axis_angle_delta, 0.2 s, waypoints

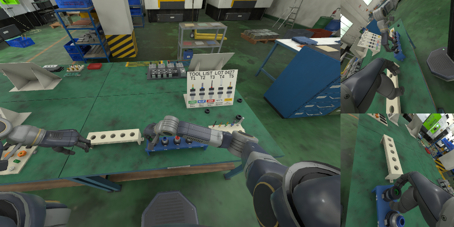R 426 69 144, 0 -1 -100, 60 80 -1, 46, tips 15 16 125, 24 77 126, 6 77 125, -10 41 63, -22 40 57. L 341 374 253, 0 0 -100, -25 97 0, 40, tips 15 -19 124, 24 -74 125, 7 -74 125, -10 -40 66, -21 -39 60. Base. Camera 110 -6 741, 64 -6 -77, -9 -100 0

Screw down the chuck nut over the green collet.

right position: 0.1 0.0 0.0; rotation: 0.00 0.03 1.00 22.0; gripper: 4.6; thumb: 0.1 0.0 0.0; index: 0.0 -0.1 0.0; ring: 0.0 0.0 0.1; little: 0.0 0.0 0.1
left position: 0.0 0.0 0.0; rotation: 0.70 -0.71 -0.08 0.4; gripper: 4.0; thumb: 0.0 0.0 0.0; index: 0.0 0.0 0.0; middle: 0.0 0.0 0.0; ring: 0.0 0.0 -0.1; little: 0.0 0.0 0.0
base: 0.0 0.0 0.0
